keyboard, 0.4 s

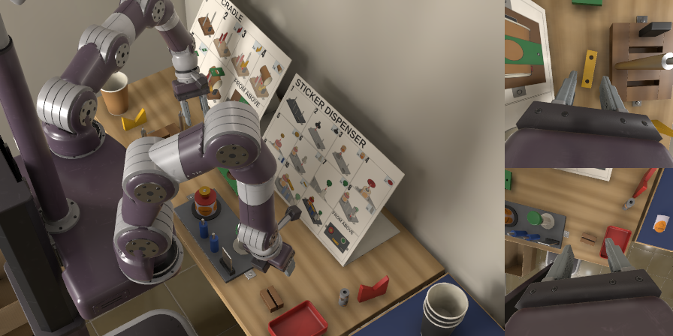R 45 1307 836, 18 94 29, 84 0 -54, 60. L -168 1451 1420, 15 92 -37, -93 1 -36, 44. Base. Camera 1504, 0 76 65, 100 1 0

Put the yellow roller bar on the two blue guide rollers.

L> d8 f31 s21
